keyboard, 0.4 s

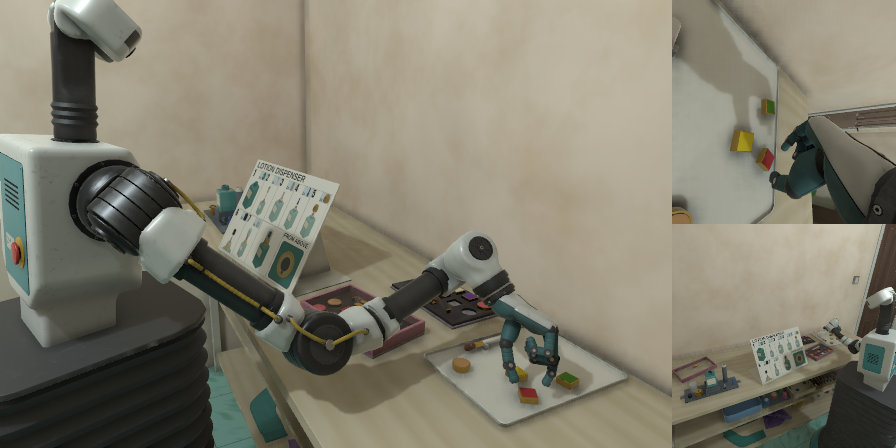R 327 488 706, -8 87 -48, 99 1 -16, 21, tips 15 22 124, 15 72 125, 6 43 74, -10 40 66, -22 39 59. Base. Camera 534, 0 30 95, 100 -1 0

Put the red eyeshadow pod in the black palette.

> f4 s1 x1
